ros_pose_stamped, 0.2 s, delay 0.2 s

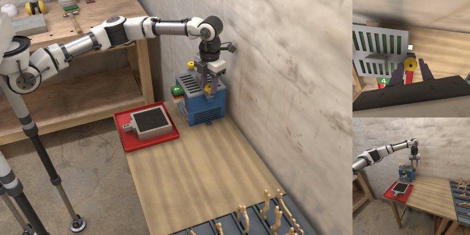R 865 -38 180, -1 -1 -100, 51 -86 0, 39. Base. Camera 653 -977 865, 7 76 -65, 99 -14 -6
pose: {position: {x: 0.8654, y: -0.0379, z: 0.1802}, orientation: {x: 0.965, y: 0.263, z: -0.005, w: 0.003}}
gripper: {position: 0.0391}
base: {forward: 0.0000, left: 0.0000, turn_left: 0.000}

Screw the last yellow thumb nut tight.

pose: {position: {x: 0.8659, y: -0.0374, z: 0.1796}, orientation: {x: 0.749, y: 0.663, z: -0.007, w: 0.002}}
base: {forward: 0.0000, left: 0.0001, turn_left: 0.000}
